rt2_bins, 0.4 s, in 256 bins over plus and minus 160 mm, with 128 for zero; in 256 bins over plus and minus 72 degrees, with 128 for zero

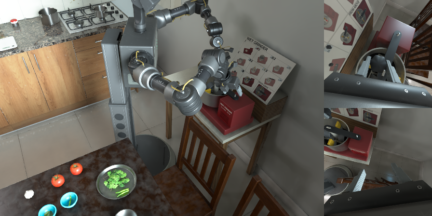R 543 -300 447, 46 25 -85, 80 -53 28, 74. L 585 97 297, 37 -40 -84, -72 -69 1, 40. Base. Camera 239 -1383 1314, -4 74 -67, 100 5 -1

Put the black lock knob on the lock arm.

0 158 171 119 117 132 135 100 149 57 128 128 128 135 184 128 128 128
